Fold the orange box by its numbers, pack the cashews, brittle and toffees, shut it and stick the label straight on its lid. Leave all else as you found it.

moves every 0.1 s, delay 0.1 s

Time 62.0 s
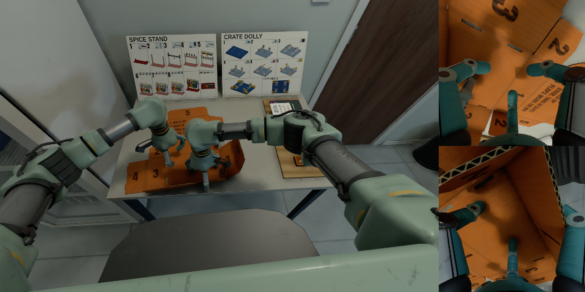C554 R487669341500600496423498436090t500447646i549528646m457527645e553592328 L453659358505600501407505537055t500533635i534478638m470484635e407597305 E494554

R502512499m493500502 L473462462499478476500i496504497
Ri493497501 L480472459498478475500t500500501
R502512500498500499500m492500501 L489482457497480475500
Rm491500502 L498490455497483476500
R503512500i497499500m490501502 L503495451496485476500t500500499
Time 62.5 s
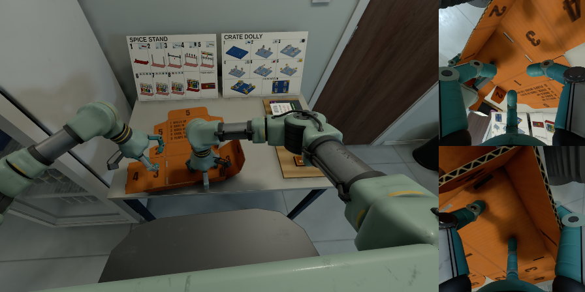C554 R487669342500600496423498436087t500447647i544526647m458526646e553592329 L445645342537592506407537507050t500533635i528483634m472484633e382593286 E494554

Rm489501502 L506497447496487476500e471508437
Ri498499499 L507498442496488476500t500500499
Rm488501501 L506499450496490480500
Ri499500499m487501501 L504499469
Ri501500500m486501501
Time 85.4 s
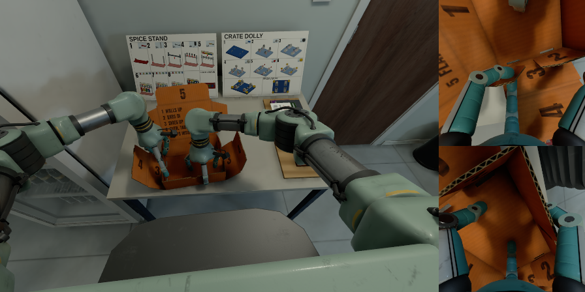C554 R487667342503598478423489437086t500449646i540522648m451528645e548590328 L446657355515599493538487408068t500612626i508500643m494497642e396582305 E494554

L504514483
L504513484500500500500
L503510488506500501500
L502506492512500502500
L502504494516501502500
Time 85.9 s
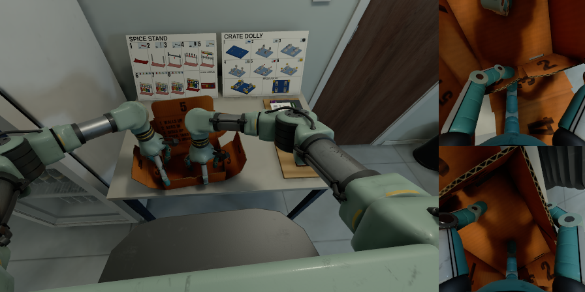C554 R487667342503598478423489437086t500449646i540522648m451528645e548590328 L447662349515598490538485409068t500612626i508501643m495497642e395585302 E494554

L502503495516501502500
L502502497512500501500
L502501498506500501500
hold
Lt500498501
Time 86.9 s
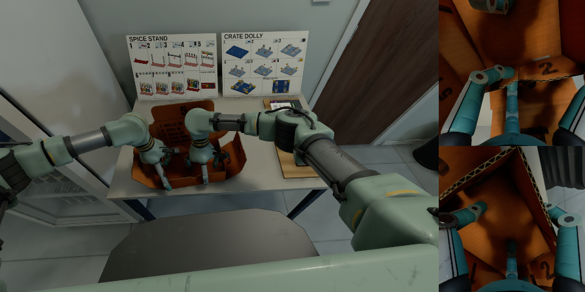C554 R487667342503598478423489437086t500449646i539522648m450528645e548590329 L448663348512599509537504407067t500611627i508501643m494498642e390587297 E494554

R500455493515500502500t500497500i505503500
R502446498521503504500i507505499m501500500 L500500499499500500500
R507445502519507507500m504498500 L500498501496500500500
R518451510510514510500m504498501 L500496502494500499500
R531458519500522514500
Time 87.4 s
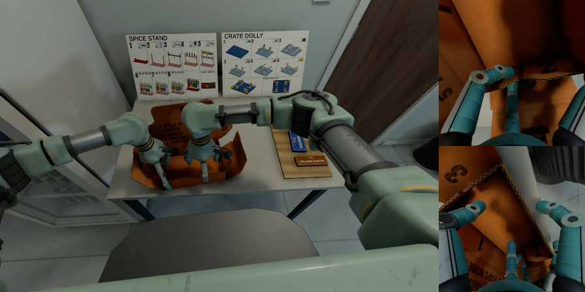C554 R488651340499600496421497439091t500447646i545526647m451528646e557579332 L447662348513599507537502407067t500610628i508501642m494498642e390587297 E494554

R534469521495522514500 Lt500500499
R524482514495515510500m501500500 Lt500498500
Rm501500500 Lt500496501
R502497499
Lt500500501
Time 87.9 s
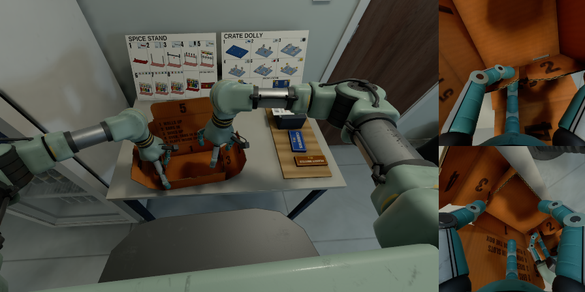C554 R497639347483598497410483459091t500447646i546527647m454527646e575574331 L447662348513599503537498407066t500609627i508501642m494498642e390586298 E494554

Lt500502500
hold
hold
Lt500501499
R502499497
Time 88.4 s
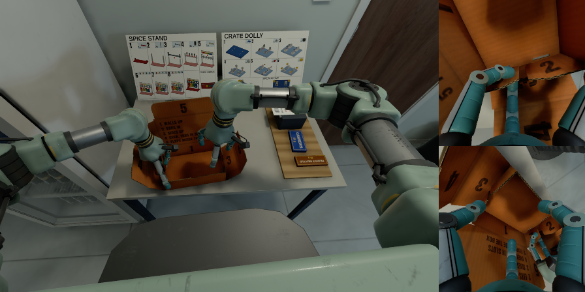C554 R497639347483598497410483460090t500447646i546527647m454527646e575574331 L447662348514599503537498407067t500611627i508501642m494498642e391586298 E494554

Lt500501500
hold
hold
Lt500499501
R502499499t500502500i499499500m502499500
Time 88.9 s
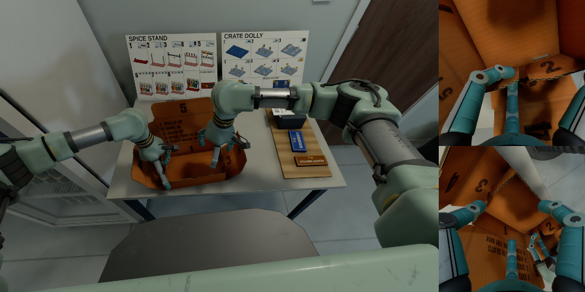C554 R498639346483598497410483459090t500447646i546527647m454527646e576574331 L447662348514599503537498407068t500613626i508501642m494498642e391586298 E494554

R512495504497506506500t500510499i491495499m509495499
R527489510493514514500t500512497i490494497m511494497
R542487516491518519500t500512494i490494494m511494494
R550488519491518519500t500511491i489494488m512493488
R552494518494513514500t500512489i489494489m510494489
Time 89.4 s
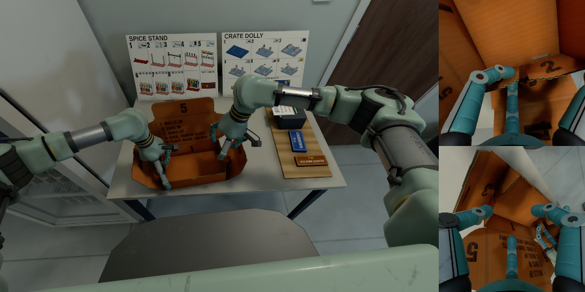C554 R506636350468594493409467475063t500461642i535520642m466520642e588576327 L447662348514599503537498407068t500613626i508501642m494498642e391586298 E494554

R551500517t500510493i490494493m509495493
R549508515i497498497m502499497
R548517514t500503499i496498499m504498499
R535529510499500506500t500502499
R518543504497500514500t500496503i493496498m506496498
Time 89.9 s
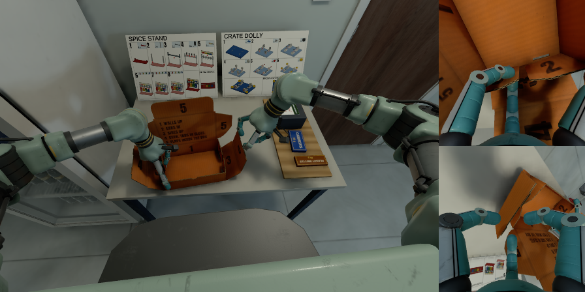C554 R527639357458590493411457484038t500473633i524514633m477514632e605578317 L447662348514599503537498407068t500613626i508501642m494498642e391586298 E494554

R499546499496500519500t500497501i499499500m501499500
R488540497497500519500t500502499
R478525495498500516500
R471512494498500513500
R466499493499500511500
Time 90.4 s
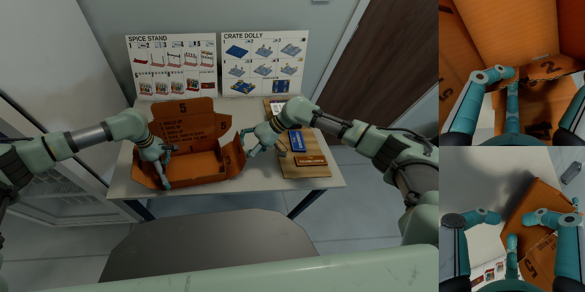C554 R524655357437577488424436487034t500474633i522512632m479512632e605593310 L447662348513599503537498407068t500613626i508501642m494498642e390586298 E494554

R463488492499500509500
R461485491499501508500
R459487491499500506500
R461496492500500501500i500501500
R466506493501500494500
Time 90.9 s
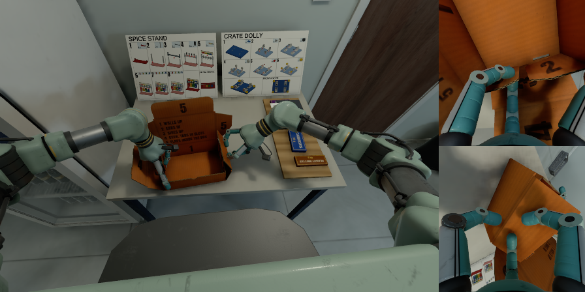C554 R508651354428568487433427488034t500474633i522512632m478512632e599598311 L447662348513599503537498407068t500613626i508501642m494498642e390586298 E494554

R475511495503500485500
R484512496504500477500
R491514497505500474500i501501501
R495518498505500474500i501501502m498501502
R499513498502500486500
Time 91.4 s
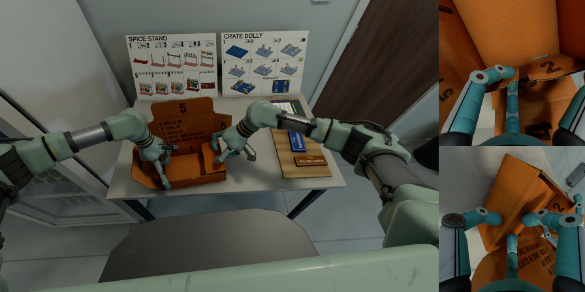C554 R500656353448585491417447485034t500474633i521513632m480513631e589594318 L447662348513599503537498407068t500613626i508501642m494498642e391586298 E494554

R502502498499500504500i502499502m498500503
R504493499496500518500t500501500m498499502
R506491499495500525500t500502500
R506491500495501527500
R506493500496501528500t500504499i500498499m499498500
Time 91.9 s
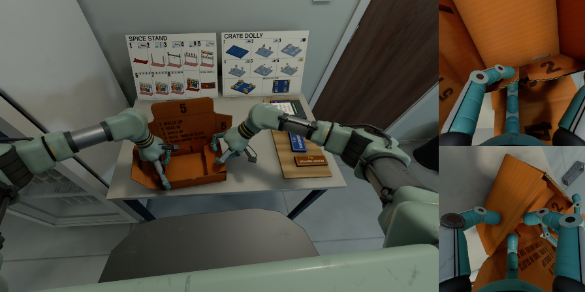C554 R501656353438578488424437487038t500472634i523514634m477514634e590596317 L447662348514599503537498407068t500613626i508501642m494498642e391586298 E494554

R506496500496501528500i500498499m500497500
R506498500496500528500i499498499m500497499
R506501500495500528500t500503499i499498499
R505503500495500528500m501497499
R504507500497500520500t500502499m501498499
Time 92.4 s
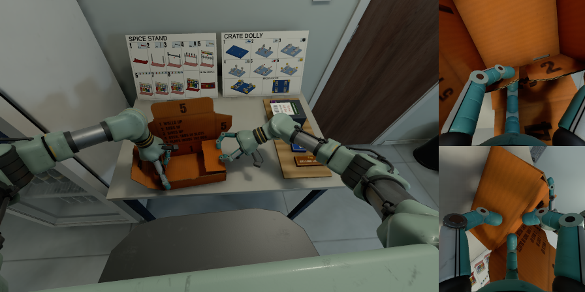C554 R502654353412545484455411492035t500475633i522513633m477513633e593608307 L447662348514599503537498407068t500613626i508501642m494498642e391586298 E494554

R501510499499500508500
R499512498501500497500m501497498
R498514498501500492500t500499501i499496499
R499516498501500491500t500498501m501495498
R499518497501500490500t500497502i498493499m500493499
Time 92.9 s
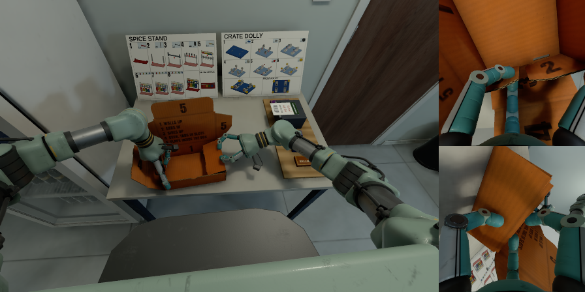C554 R502656354409538484463407493036t500478631i523517633m478517632e589613304 L447662349514599503537498407068t500613626i508501642m494498642e391586299 E494554

R500517496t500497502i498492498m500493499
R500515496500500493500t500499501i499493498m499492499
R499506496500499490500t500502500i497492498m502491499e503490507
R497493496502499484500t500505498i493489496m505489497e510477514
R496489496503499479500t500508496i489487494m509486495
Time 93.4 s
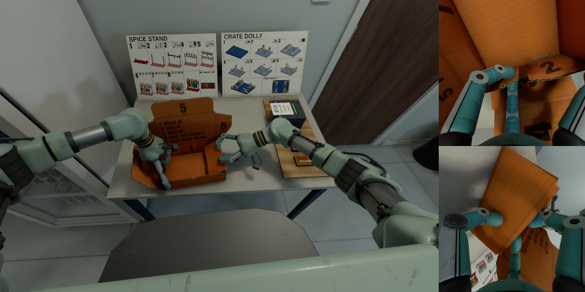C554 R502658355413547485453412492038t500476632i522520632m479520631e590611306 L447662349514599503537498407068t500612626i508501642m494498642e391586299 E494554

R495490496504500475500i489488494m510488494
R494494495504500474500t500504499i495493497m505493497
R494496496505500472500t500500501i502498501m499497500
R493500496505500472500t500499501i504500502m496499502
R493504497505500472500i505500502
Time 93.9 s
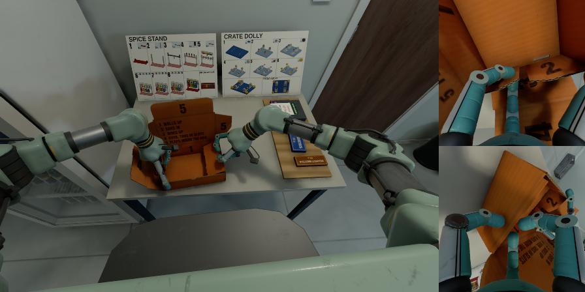C554 R501656353436576489425435487023t500479631i515511629m485511628e592598314 L447662348514599503537498407068t500612626i508502642m494499642e391586298 E494554

R495511498505500475500i504501502m495501502
R497519498504500479500t500499501i504501502m495501502
R497524498503500479500i504500502m496500502
R497526498504500477500m497500502
R498523498505500474500t500500501i502500501
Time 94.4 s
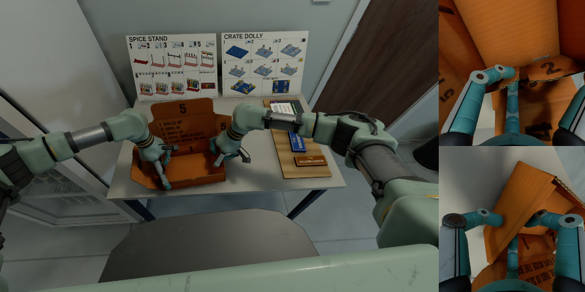C554 R500663353465594494408465484032t500476631i521513631m480513631e582591323 L447662348514599503537498407068t500612626i508502642m494499642e391586298 E494554

R498520499505500473500t500500501i502500501
R500515499504500479500m498499501
R501509500503500487500m499498501
Rt500502499i499497500m500497500
Rt500504499i497496499m502496499
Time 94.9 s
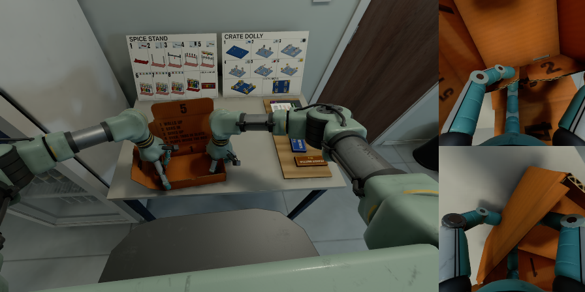C554 R500669353494600499402494483036t500475633i522515632m479515632e566588328 L448662348514599503537498407068t500612626i508502642m494498642e391586298 E494554

Rt500505498i496496498m504495498
Ri496495498
Ri496496498
Ri497496498m502496498
Rt500503500i498497499m501497499
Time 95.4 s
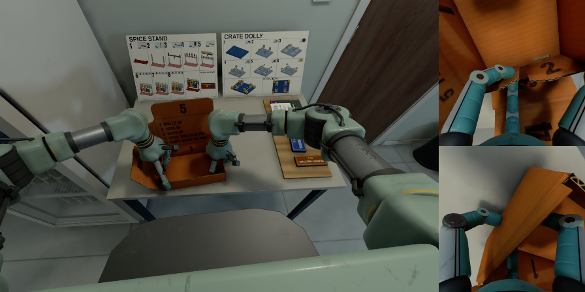C554 R500670353495600499402495483033t500476631i520514632m480514631e565588329 L447662348514599503537498407068t500612626i508502642m494498642e391586298 E494554

Rt500506498i495495497m505495497
R502499499500500502500t500510496i490492493m510492493
R503499500499500504500i489491493m511491493
R503498500499500505500t500511495i490491493m510491493
R502498499499500505500t500512495i492492495m508492495
R502498499499500505500t500513494i493492495m507492495
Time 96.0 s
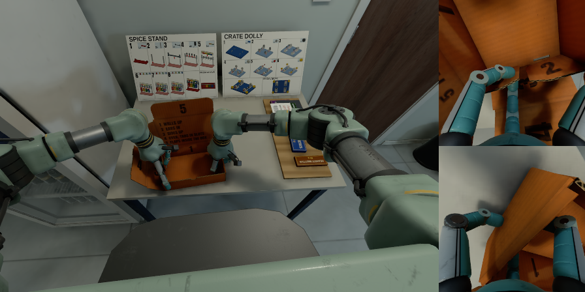C554 R500669353491600498402491483020t500478631i512511628m488511628e567588328 L447662348514599503537498407068t500612626i508502642m494499642e391586298 E494554

R501498499499500505500t500514494i493492495m508492495
R501498499499500505500
R501498499499500505500t500513493i493492494m507492494
R501498499499500506500t500513492i493491493m507491493
R501497499499500506500
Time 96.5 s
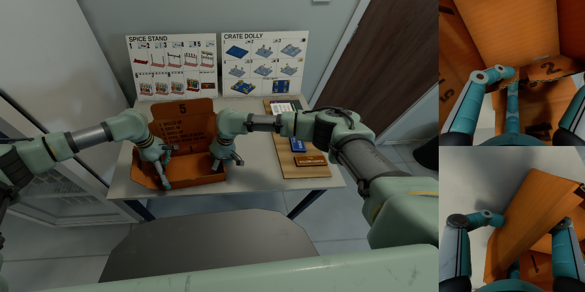C554 R501669353484599497403484483015t500481632i509510628m492510628e571589327 L447662348514599503537498407068t500612626i508502642m494499642e391586298 E494554

R501497499499500506500t500514491i493491492m507491492
R501497499499500505500
R501497499499500506500t500515491i492490491m508490491
R501497499499500507500
R502497499498500511500t500515491i491490490m509489490
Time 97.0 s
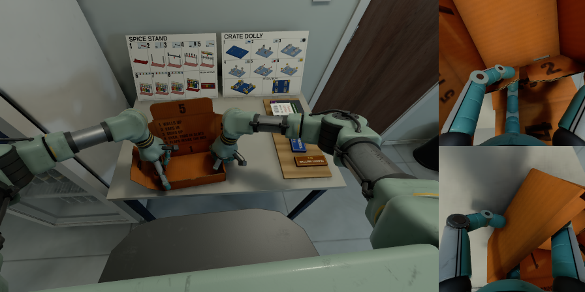C554 R501669353477597496404476483013t500481631i508510628m492510628e575591325 L447662348514599503537498407068t500612626i508502642m494499642e391586298 E494554

R502497499498500515500
R503497499497500518500t500516490i490489488m510489488
R504497499497500518500
R503501500498500513500i489488487m511487487
R501504500
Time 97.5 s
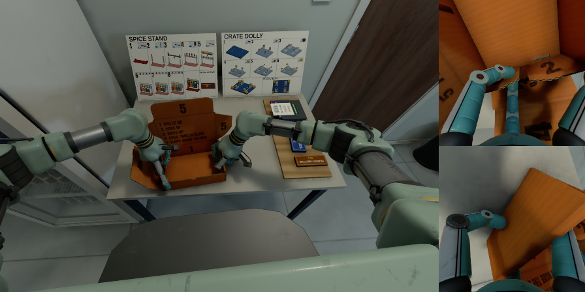C554 R502669353458591492411458485014t500481630i508511629m493511629e582595321 L447662348514599503537498407068t500613626i508502642m494499642e391586298 E494554

R500506500
R500509499
R500513499
R501515499
R501515499
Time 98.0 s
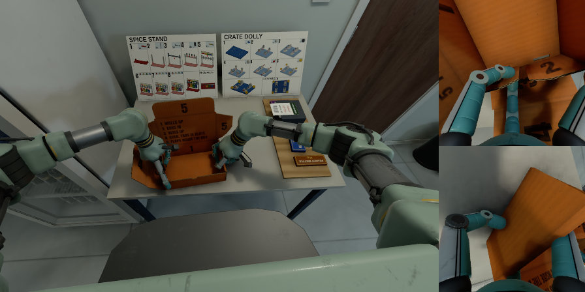C554 R501669354457590493411456485014t500481628i508511628m493511628e583597321 L447662349514599504537498407068t500612626i508502642m494498642e391586299 E494554

hold
hold
hold
hold
hold
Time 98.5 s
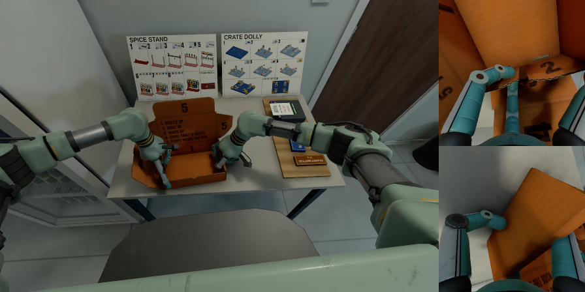C554 R501669355458590493411457484012t500482628i507510627m494510627e582597322 L447661350514599504537498407068t500612626i508502642m495498642e391586300 E494554

R501510498
R501506498
R501502498
R501499497
R501498497
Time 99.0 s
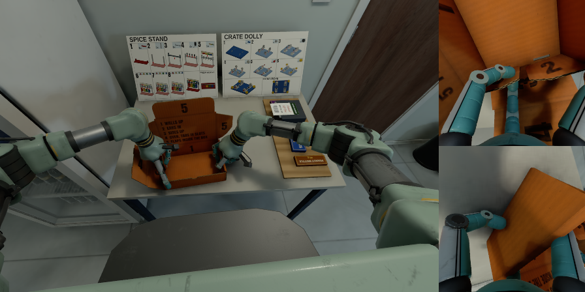C554 R502669354458591493411458484012t500482629i507510627m494510627e582596321 L447662349514599503537498407068t500613626i508502642m494499641e391586299 E494554

hold
R501499497499500506500
hold
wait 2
R501502497
R501506497
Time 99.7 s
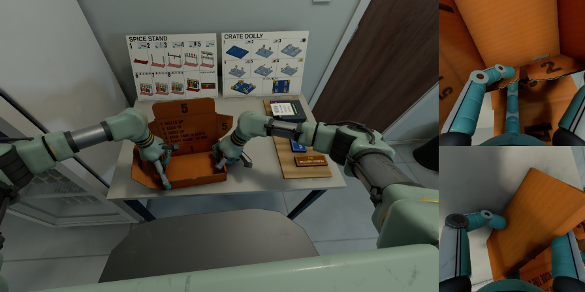C554 R502669353458590493411457485012t500482629i507509627m494509627e583596320 L448662348514599503537498407068t500613626i508502642m495499641e391586298 E494554

R501509497
R501512497
R501515497
R501518497
R501519497
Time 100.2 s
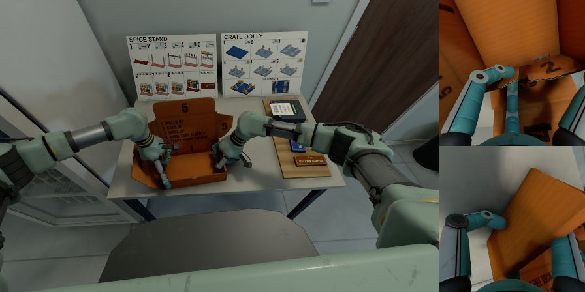C554 R501669355458590493411457485011t500482628i507509627m494509627e583597321 L447661349514599504537498407068t500613626i508502642m495498641e391586300 E494554

Ri490489489m509489490
hold
hold
hold
hold
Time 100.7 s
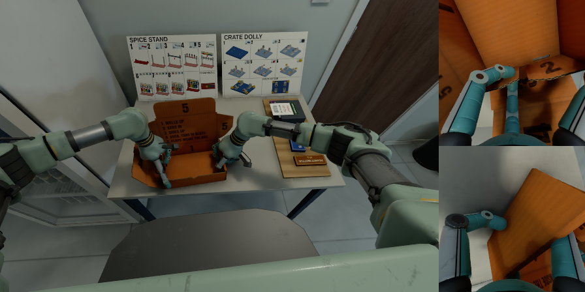C554 R502670355459591493411458485010t500483627i507509627m494509626e582597322 L447661350514599504537498407068t500612626i508502642m495498641e391586300 E494554

hold
hold
hold
hold
hold
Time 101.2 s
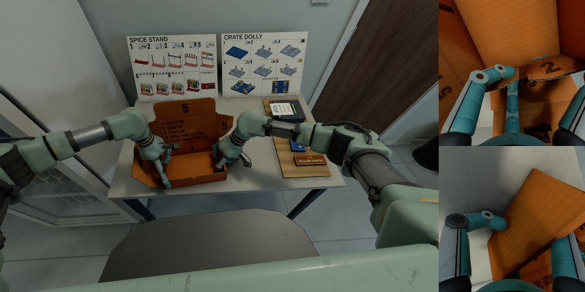C554 R502670355459591493410458485010t500483627i507509627m494509626e582597322 L447661350514599504537498407068t500612626i508502642m495498641e391586301 E494554

R500518497
R500520497
hold
Rt500514496i490490490
hold
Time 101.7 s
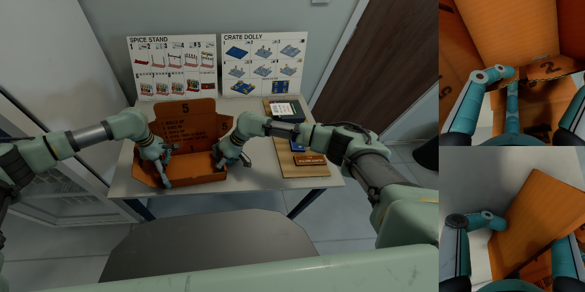C554 R501670356459591494410458485010t500483626i507509627m494509626e581597322 L447661350514599504537498407068t500612626i508502642m495498641e391586301 E494554

hold
R500515496499500503500t500512497i492492492m508492492
R499511496499500500500t500504502i500497499m500497500
R499507496499499498500t500495505i510503504m489503505
R498503496500499497500t500492506i514505506m485506506
R499498496501500495500t500491506i515505506m484506506
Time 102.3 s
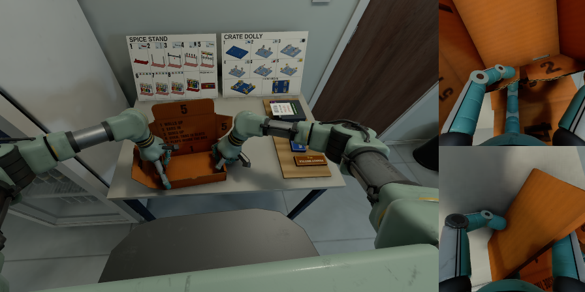C554 R501671354463593494409462484018t500480629i512510629m489511629e581596322 L447662349514599503537498407068t500612626i508502642m494499642e391586299 E494554

R500492496501500494500t500493504i512503504m487503504
R501491497501500495500i504500501m495500501
R500491497501500496500t500500499i500499500m500498500
R500483497502500489500i498499499e486479514
R500471496503500482500t500502499
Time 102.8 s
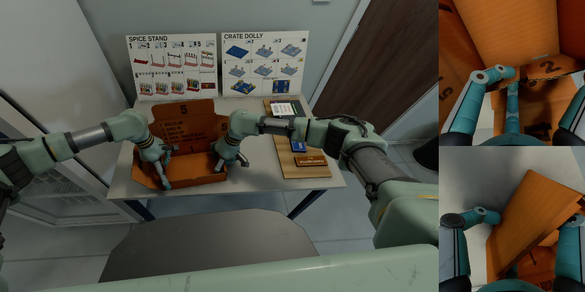C554 R501669352471595495406470484038t500473633i524513633m476513633e579593323 L447662348514599503537498407068t500612626i508502642m494499642e391586298 E494554

R502462497
R506462496501500496500i499500500m501500500
R509470496498500512500
R511479496495500524500
R511490498494500532500
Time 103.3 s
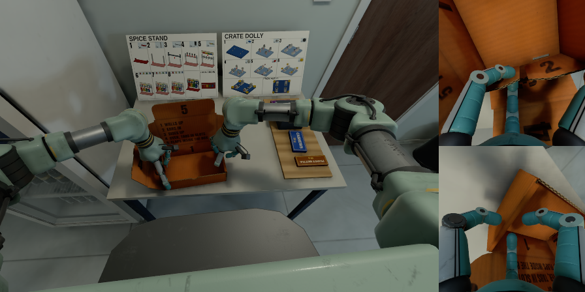C554 R503655351477597496404476483035t500474633i522513633m478513633e579581328 L448662348514599503537498407068t500612626i508502642m494498642e392586298 E494554

R510498500494500533500
R506501501497500524500
hold
hold
hold
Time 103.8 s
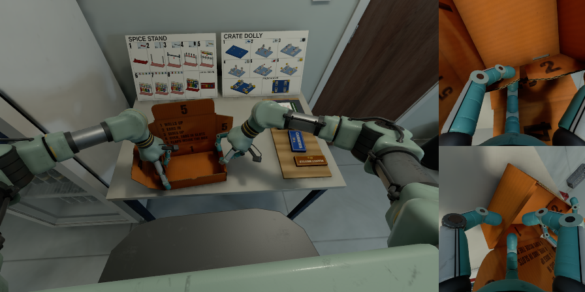C554 R504654351445583490418444486035t500474633i522513633m478513633e594591318 L447662348513599503537498407068t500612626i508502642m494498642e390586298 E494554

hold
R501499498
R502501499500500501500
R503506500499501503500
R502510500
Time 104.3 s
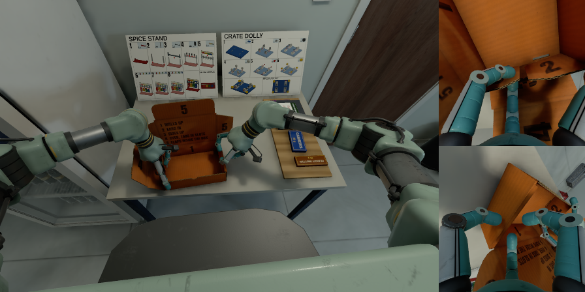C554 R505654351444582490419443486035t500474633i522513633m478513633e594591317 L447662348514599503537498407068t500612626i508502642m494498642e391586298 E494554

R501513499
R500513499500500501500
R501517498
R501516498
R502515498i501497501m498497501
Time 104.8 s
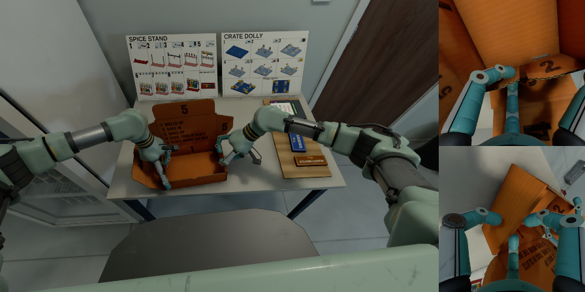C554 R504658352441580490421441487036t500474633i521516632m479516632e594595316 L447662349514599503537498407068t500612626i508502642m494498642e391586298 E494554

R502502499i501496500m499496500
R502487499501500499500i500496500m499496500
R502477498501500498500
R502472497501500497500m500497499
R498473497502497493500i500498499
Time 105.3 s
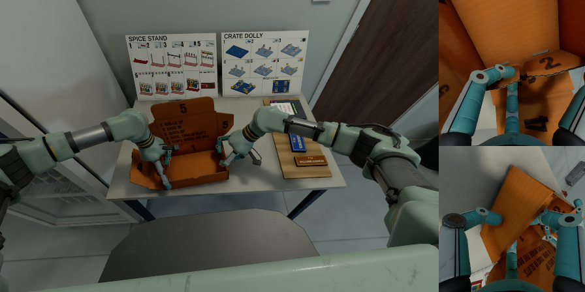C554 R505657351443582490420442487036t500474633i522513633m477513633e594594316 L448662348514599503537498407068t500612626i508502642m495498642e391586298 E494554

R491478497505493487500
R483482497508489482500m501498499
R479484497509487479500i500499499
R477485496510486478500i500501500m501501500
R477485496510486478500m501502500 Lt500497501
